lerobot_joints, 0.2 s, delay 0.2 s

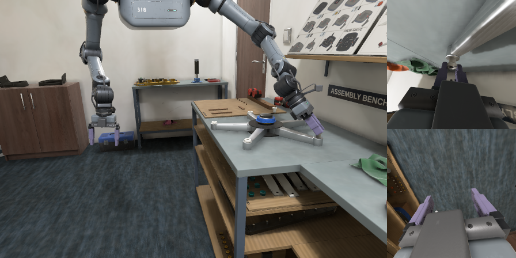R joints -42 12 -4 111 2 -68 21, 172 -294 -11, 4 -11 -99, -21 -97 10, 94. L joints 28 49 -57 71 -13 -47 -75, 561 495 61, 49 42 -76, -65 76 0, 23. Torso joints 542. Base. Camera 1268 -228 363, -91 29 -30, 31 95 -3
{"right_j1.pos": -41.9, "right_j2.pos": 12.0, "right_j3.pos": -4.1, "right_j4.pos": 111.5, "right_j5.pos": 1.7, "right_j6.pos": -67.7, "right_j7.pos": 21.4, "right_grip.pos": 100, "left_j1.pos": 27.8, "left_j2.pos": 49.3, "left_j3.pos": -57.1, "left_j4.pos": 71.4, "left_j5.pos": -13.3, "left_j6.pos": -47.2, "left_j7.pos": -75.1, "left_grip.pos": 24, "t1.pos": 541.8, "forward.pos": 0.0, "left.pos": 0.0, "turn_left.pos": 0.0}

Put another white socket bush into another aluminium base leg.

{"right_j1.pos": -42.0, "right_j2.pos": 12.1, "right_j3.pos": -4.1, "right_j4.pos": 111.5, "right_j5.pos": 1.7, "right_j6.pos": -67.7, "right_j7.pos": 21.4, "right_grip.pos": 100, "left_j1.pos": 28.3, "left_j2.pos": 43.9, "left_j3.pos": -52.0, "left_j4.pos": 65.6, "left_j5.pos": -18.9, "left_j6.pos": -53.3, "left_j7.pos": -69.2, "left_grip.pos": 0, "t1.pos": 541.7, "forward.pos": 0.0, "left.pos": 0.0, "turn_left.pos": 0.0}
